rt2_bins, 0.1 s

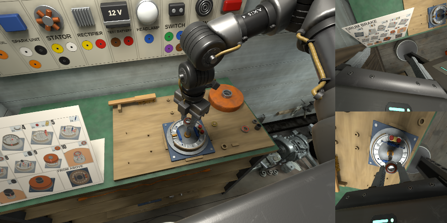R 432 -204 158, 0 -1 -100, -91 -42 0, 33. L 372 342 496, 16 -15 -97, -55 -84 4, 110. Base. Head -18 50. Camera 123 -24 630, 61 -20 -77, -31 -95 0

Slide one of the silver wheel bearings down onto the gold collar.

0 129 126 122 129 128 127 252 128 128 128 128 128 128 0 128 128 128 128 128
